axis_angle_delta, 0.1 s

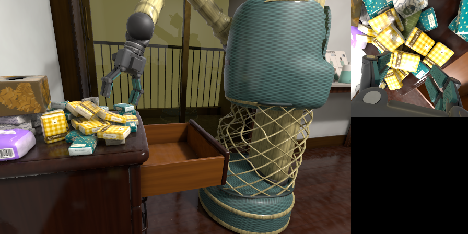R 688 338 759, 29 20 -94, -77 -53 -35, 87. Base. Camera 580 924 872, -12 -95 -29, -99 12 3

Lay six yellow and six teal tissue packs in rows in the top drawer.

position: 0.2 0.8 -0.4; rotation: 0.31 -0.12 0.94 4.2
base: 0.0 0.0 0.0
